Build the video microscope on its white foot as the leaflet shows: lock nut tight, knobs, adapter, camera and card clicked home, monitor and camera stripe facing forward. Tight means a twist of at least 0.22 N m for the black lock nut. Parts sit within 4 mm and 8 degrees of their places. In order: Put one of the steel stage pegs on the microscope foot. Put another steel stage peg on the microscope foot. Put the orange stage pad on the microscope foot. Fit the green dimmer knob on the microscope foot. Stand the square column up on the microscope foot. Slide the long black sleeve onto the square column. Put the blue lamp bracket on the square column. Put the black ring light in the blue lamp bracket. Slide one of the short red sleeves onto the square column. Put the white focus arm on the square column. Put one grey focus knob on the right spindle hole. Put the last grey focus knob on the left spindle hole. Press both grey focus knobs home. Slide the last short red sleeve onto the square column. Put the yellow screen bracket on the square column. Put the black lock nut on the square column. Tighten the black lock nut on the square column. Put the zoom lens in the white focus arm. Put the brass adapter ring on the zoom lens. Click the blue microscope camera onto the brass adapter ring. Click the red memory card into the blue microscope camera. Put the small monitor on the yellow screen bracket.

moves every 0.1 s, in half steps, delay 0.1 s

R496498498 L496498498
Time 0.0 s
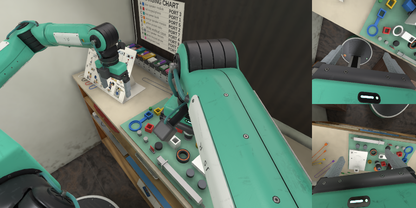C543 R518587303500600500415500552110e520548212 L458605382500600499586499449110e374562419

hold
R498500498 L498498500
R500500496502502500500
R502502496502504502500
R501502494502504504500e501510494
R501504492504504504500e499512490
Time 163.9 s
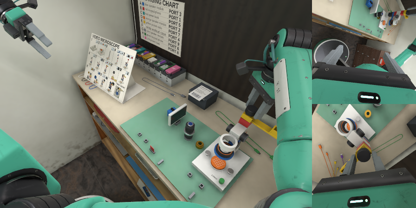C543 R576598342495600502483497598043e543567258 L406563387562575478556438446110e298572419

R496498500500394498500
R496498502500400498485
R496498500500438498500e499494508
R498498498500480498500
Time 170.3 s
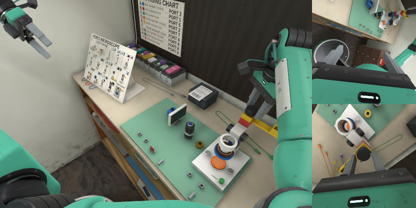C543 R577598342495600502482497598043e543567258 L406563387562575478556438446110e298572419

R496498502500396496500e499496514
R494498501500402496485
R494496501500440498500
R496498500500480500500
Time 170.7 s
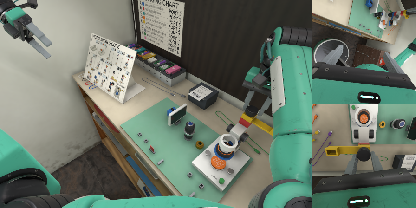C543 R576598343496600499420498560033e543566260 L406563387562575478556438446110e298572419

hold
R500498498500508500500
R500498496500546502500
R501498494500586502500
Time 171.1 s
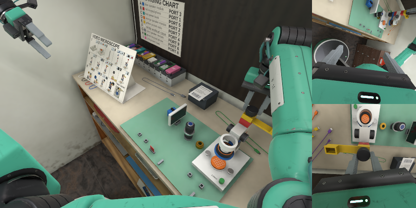C543 R576598343496600499422498563033e543567261 L406563387562575478556438446110e298572419

R501498494500602502500e500498496
R499498494500604502500
R497498492500606502500
R497498492502606502500e499498486
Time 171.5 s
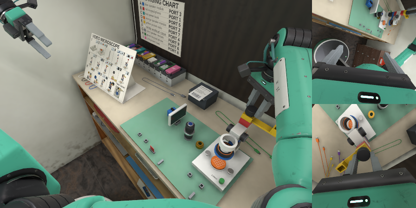C543 R577598342495600502489498599033e543567259 L406563387562575478556438446110e298572419

R497498494502606502500e499496488
R495498494502604502500
R493498495502606502500
R494498497502606502500e499498490
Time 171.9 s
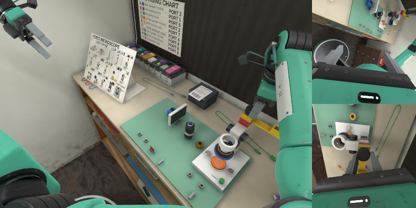C543 R576598341497600506564498577033e543567255 L406563387562575478556438446110e298572419

R494498497502608502500
R494498499502606502500
R494498499502606502500e497492494
R494498499500606502500
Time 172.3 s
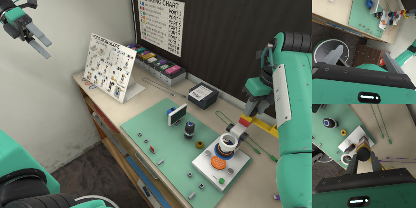C543 R575598341500600507600500505033e543567253 L406563387562575478556438446110e298572419

R494498499500606502500
R494498501500606502500
R494498503500606502500
R496498502500606502500e499490514
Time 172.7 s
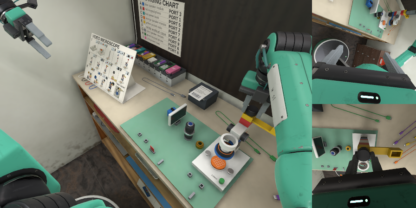C543 R574598341503600506572501431033e542566252 L406563387562575478556438446110e298572419

R496498502500606502500
R498498502500606502500
R500498502500606502500e498486516
R500498502502608502500
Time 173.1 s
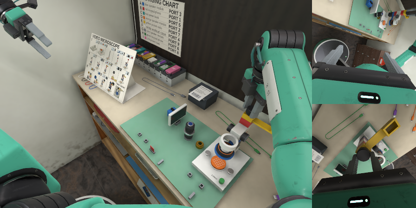C543 R574598342505600502500502400033e542564254 L406563387562575478556438446110e298572419

R502498502502606502500
R502498500500606502500
R504498500500608502500e498488516
R504498500500608502500
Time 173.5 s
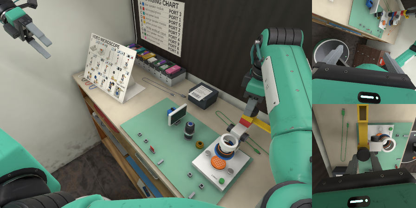C543 R574598343503600498427501431033e542562257 L406563387562575478556438446110e298572419

R504498498500606502500
R504498496500600502500
R504498496500562502500
hold
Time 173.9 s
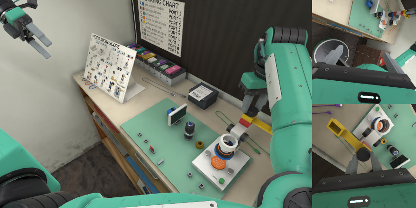C543 R575598344500600497400500499033e542560259 L406563387562575478556438446110e298572419

R500498496500504500500
hold
hold
R498498496500456500510e498496504
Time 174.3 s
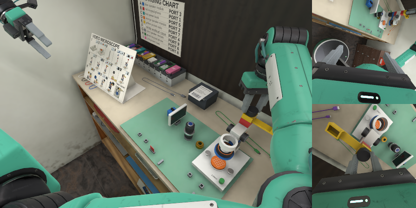C543 R575598343499600497400499502033e542560260 L406563387562575478556438446110e298572419

R496498496500410498500
R494498497500394498500
R494500497500392498500
R493498495500394496500e501504490
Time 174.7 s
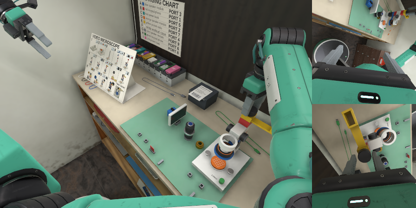C543 R574598343502600498419500442043e542561259 L406563387562575478556438446110e298572419

R493498493500396496500
R493496493500396498500
R495498492500396498500
R497498492500394496500e501506488
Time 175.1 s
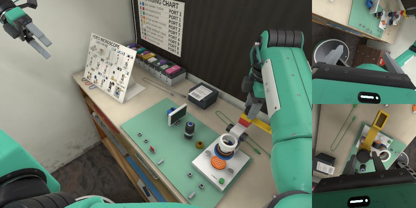C543 R574598342505600501486502401043e542563255 L406563387562575478556438446110e298572419

R499498494500402498485e499504490
R500496496500440500500
R498498496500480500500
hold
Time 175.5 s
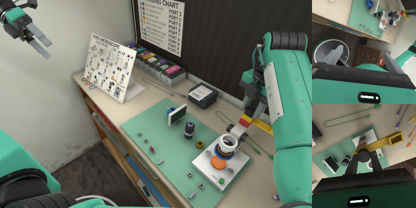C543 R574598341505600504541502409033e542564253 L406563387562575478556438446110e298572419

R498498498500506500500
R496498500500544500500
R496498502500584502500
R496498504500600502500e500490520
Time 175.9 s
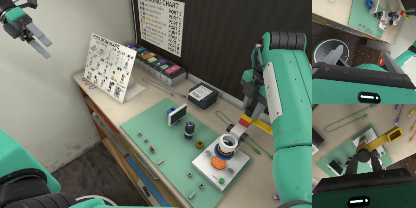C543 R574598341506600503520502402033e542564253 L406563387562575478556438446110e298572419

R498498504500604502500
R500498504500606502500e498486520
R500498504500606502500
R502498502500604502500
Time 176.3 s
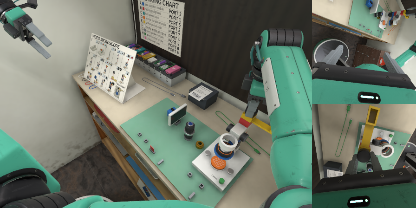C543 R574598343504600499445501416033e542562256 L406563387562575478556438446110e298572419

R502498502500598502500
R502498500500560502500
R500498500500522500500
R498498498
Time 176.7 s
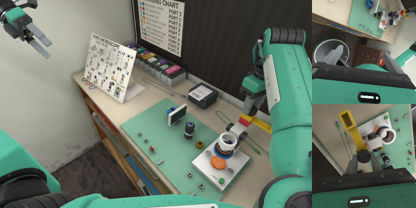C543 R575598343501600497409500458033e542561259 L406563387562575478556438446110e298572419

hold
R498498498498508500500
R500502504492548505500e497488530
R501506510489584509500
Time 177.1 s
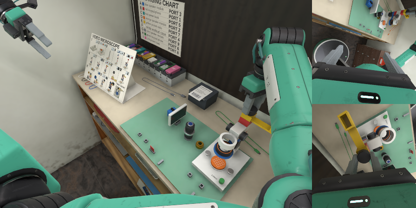C543 R575598343501600496406499465033e542561259 L406563387562575478556438446110e298572419

R499506510491564507500
hold
hold
hold
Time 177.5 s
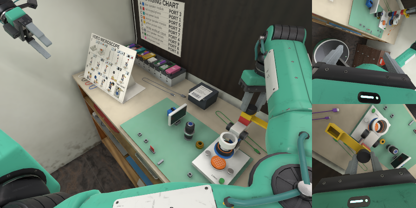C543 R575599345495600491400495500033e541559265 L406563387562575478556438446110e298572419

R496500500500456500510
R492498503498410500500e499496506
R490496499498394500500e500496504
R489494495498400500484e499500494
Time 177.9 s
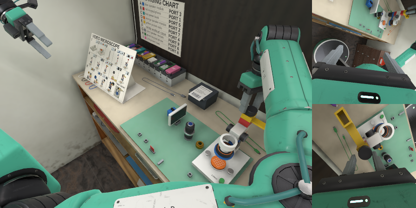C543 R574599346500599489410495457043e541559265 L407563387562575478556438446110e298572419

R493496495500440500500
R498498496500480500500
hold
R500498498500508500500
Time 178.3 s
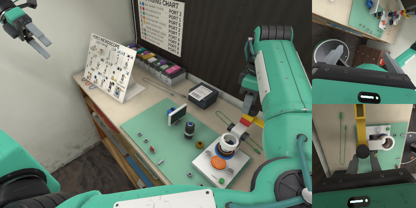C543 R573598345504599490432495427031e541559264 L406563387562575478556438446110e298572419

R502498500500548500500
R506498499500582500500
R506498497500562500500
hold
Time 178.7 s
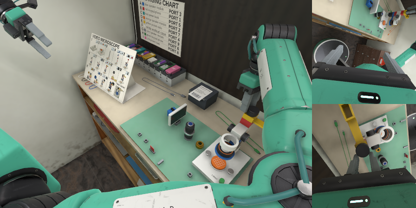C543 R574598346499599490410495457028e541559265 L406563387562575478556437446110e298572419

hold
hold
R507500489500548500500
R513502485502586502500
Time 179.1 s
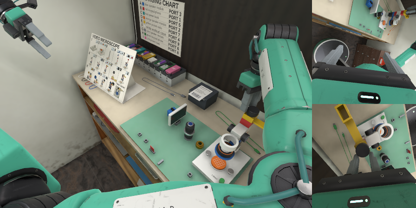C543 R574598346498600490406495465027e541559265 L406563387562575478556438446110e298572419

R511504485502562502500e499498494
R505504487500524500500
hold
hold
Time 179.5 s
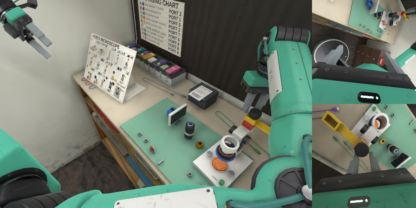C543 R576599344495600493400495500028e541559264 L406563387562575478556438446110e298572419

R494496497500458498515
R491496495500412498500
R489496495500396498500
R492498497500402498485
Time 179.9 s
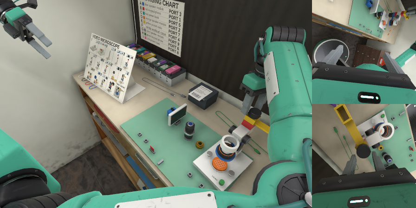C543 R575599344499600492409496458043e542560263 L406563387562575478556438446110e298572419

R494498499500440498500
hold
R498498498500498500500
R500498498500508500500
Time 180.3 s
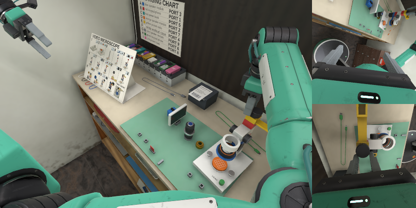C543 R574599343503600492430497428029e542561261 L406563387562575478556438446110e298572419

R502498500500546502500e497490514
R504498502500580502500
R504498500500562500500
hold
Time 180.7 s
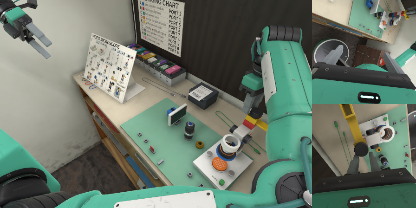C543 R575599345499600492409496458028e542560263 L406563387562575478556437446110e298572419

hold
hold
R500498498500500500520
hold
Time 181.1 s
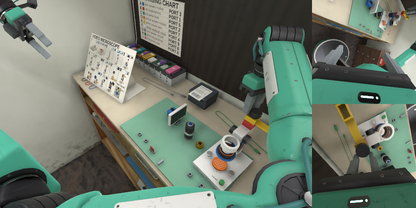C543 R575599344499600492407496462031e542560263 L406563387562575478556438446110e298572419

hold
hold
R498498498
R501498490506490499500
R504498481512478499500
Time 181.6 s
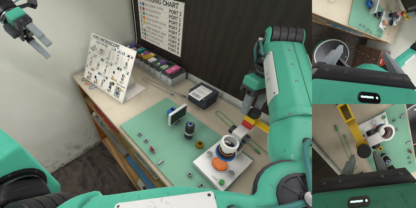C543 R575599344499600492407496462048e542560263 L406563387562575478556438446110e298572419

R506498477514474499500
R504498481512476499500
R501498490508484499500
hold
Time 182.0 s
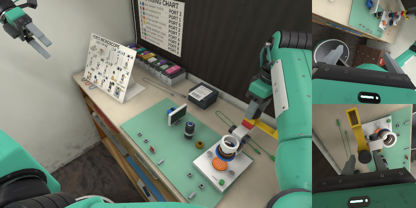C543 R577599340500600501415501447048e542563255 L406563386562575478556438446110e298572419

hold
hold
R496496498500500500492
R494496499500500500460
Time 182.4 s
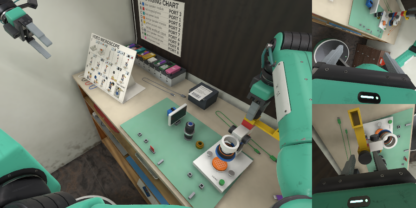C543 R577599340500600502417502444048e542563254 L406563387562575478556438446110e298572419

R494496499498500500460
R496498498498500500460
R498498500500500500460
R498498498502500500490
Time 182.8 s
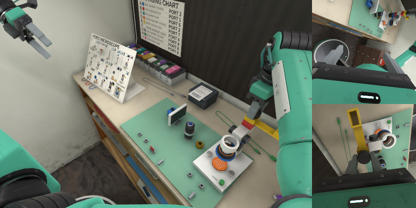C543 R576599340500600501417501444033e542563254 L406563387562575478556438446110e298572419

R498498498502500500490
R498498500500500500490
hold
R498498498500504500500
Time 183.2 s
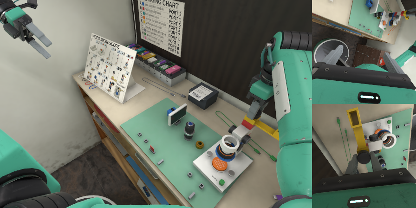C543 R576599340500600502417501444033e542563254 L406563387562575478556438446110e298572419

R498498498502520500500
R498498498502536500500
R498498498500544500500
R498498498500542500500
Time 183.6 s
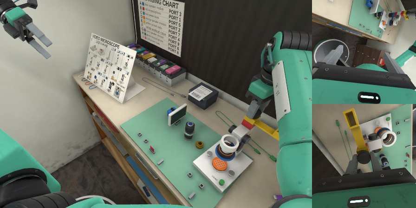C543 R576599340500600502410501456033e542563254 L406563387562575478556438446110e298572419

R498498498500526500500
hold
hold
R498498498500502500515
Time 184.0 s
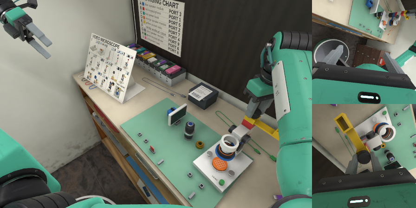C543 R576599340500600502404501473033e542563254 L406563387562575478556438446110e298572419

hold
hold
hold
hold
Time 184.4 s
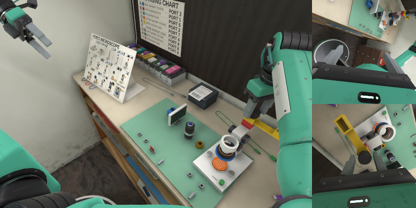C543 R577599340500600502403501474048e542563254 L406563387562575478556438446110e298572419

R496496498
R496490498
R498470498e497484510
R496452498e493472511
R481448506500496500500e493474515
